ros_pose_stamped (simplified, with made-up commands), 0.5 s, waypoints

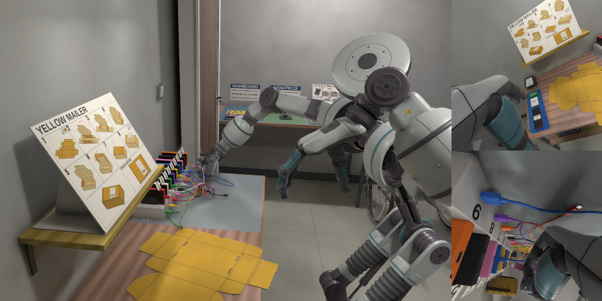R 708 -550 114, 55 70 45, -8 58 -81, 0, tips 24 49 134, 28 65 136, 9 56 79. L 459 449 479, 0 0 -100, -100 0 0, 119, tips 21 14 152, 30 -130 154, 6 -130 154. Base. Camera 730 1137 825, -9 -93 -35, -100 9 2
right_pose: {position: {x: 0.7085, y: -0.5499, z: 0.1144}, orientation: {x: -0.447, y: 0.274, z: -0.100, w: 0.846}}
right_gripper: {position: 0.0000}
right_thumb: {thumb_x: 0.0245, thumb_y: 0.0492, thumb_z: 0.1341}
right_index: {index_x: 0.0277, index_y: 0.0650, index_z: 0.1360}
right_middle: {middle_x: 0.0088, middle_y: 0.0555, middle_z: 0.0786}
left_pose: {position: {x: 0.4587, y: 0.4489, z: 0.4787}, orientation: {x: -0.709, y: 0.706, z: 0.001, w: 0.001}}
left_gripper: {position: 0.1190}
left_thumb: {thumb_x: 0.0214, thumb_y: 0.0135, thumb_z: 0.1519}
left_index: {index_x: 0.0299, index_y: -0.1296, index_z: 0.1536}
left_middle: {middle_x: 0.0058, middle_y: -0.1301, middle_z: 0.1545}
base: {forward: 0.0000, left: 0.0000, turn_left: 0.000}

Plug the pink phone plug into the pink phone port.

right_pose: {position: {x: 0.7309, y: -0.5485, z: 0.1047}, orientation: {x: -0.422, y: 0.226, z: -0.040, w: 0.877}}
right_gripper: {position: 0.0001}
right_thumb: {thumb_x: 0.0287, thumb_y: 0.0753, thumb_z: 0.1171}
right_index: {index_x: 0.0330, index_y: 0.0409, index_z: 0.1180}
right_middle: {middle_x: 0.0088, middle_y: 0.0555, middle_z: 0.0788}
left_pose: {position: {x: 0.4579, y: 0.4490, z: 0.4789}, orientation: {x: -0.709, y: 0.706, z: 0.000, w: 0.000}}
base: {forward: 0.0000, left: 0.0001, turn_left: 0.000}
